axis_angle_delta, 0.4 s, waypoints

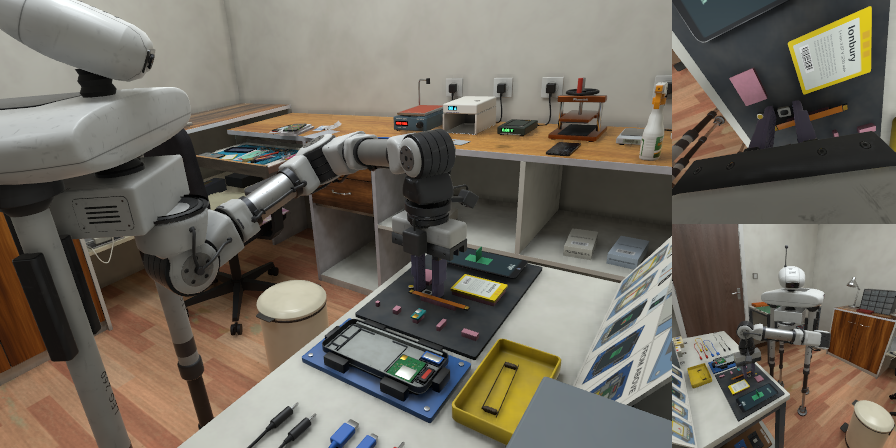R 675 -58 20, 0 0 -100, 74 -67 0, 25. Base. Camera 601 -732 419, -9 92 -38, 99 7 -9

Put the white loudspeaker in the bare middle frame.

position: 0.1 0.1 0.0; rotation: -0.80 -0.59 -0.05 0.3; gripper: 1.4
base: 0.0 0.0 0.0
